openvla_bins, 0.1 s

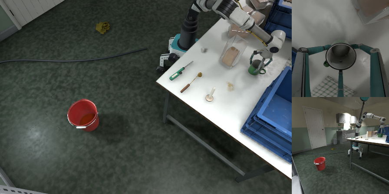R 792 -211 1513, 2 48 88, 45 -79 42, 73, tips 0 -41 198, 38 23 199, -37 23 199. Base. Camera 2085, -2 -48 -87

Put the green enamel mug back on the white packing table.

128 128 128 128 128 128 87 128 113 132 146 139 134 109 139 134 128 128 128
